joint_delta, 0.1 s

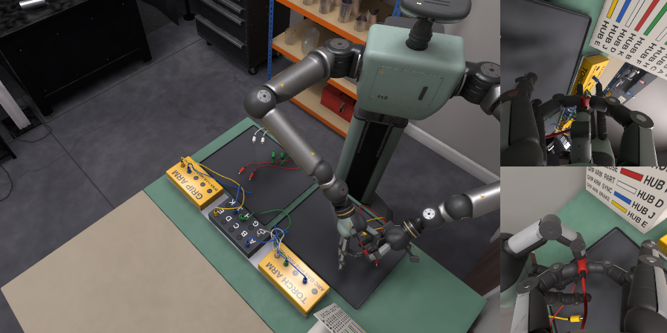R joints 95 38 -118 108 -15 -15 -144, 615 -5 133, 48 60 -64, 50 -79 -37, 8, tips 0 -15 128, 23 90 140, 0 10 130, -23 83 143. L joints 88 40 -112 106 -13 -16 -60, 620 -2 126, 50 -64 -59, 69 -11 71, 11, tips 0 17 128, 23 -76 146, 0 -12 131, -23 -76 145. Torso joints 806. Base. Camera 1177 -205 1271, -56 -18 -81, -29 96 -1

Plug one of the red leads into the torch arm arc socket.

R500500500500500500500492t500518488i500500500m500472478r500497502 L500500500500500500500508t500505500i500493497m500494500r500493497 B500500500
